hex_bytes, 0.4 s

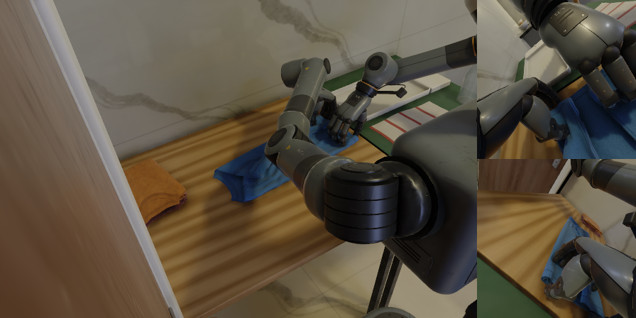R 266 748 907, -6 100 -3, -83 -7 -55, 47, tips 17 15 124, 26 79 125, 6 79 125, -15 79 121. L 201 748 1007, -4 100 -2, -84 -4 -54, 47, tips 17 -15 123, 26 -78 125, 6 -78 125, -15 -78 121. Base. Camera 766, -6 66 75, 100 10 0

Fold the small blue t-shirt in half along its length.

7FE8008098008008009168018347FF8037CB8008007DB7F48047CB8007FB7F880780C80580192C7FD7C780080282F8008008348017FE836800800800800
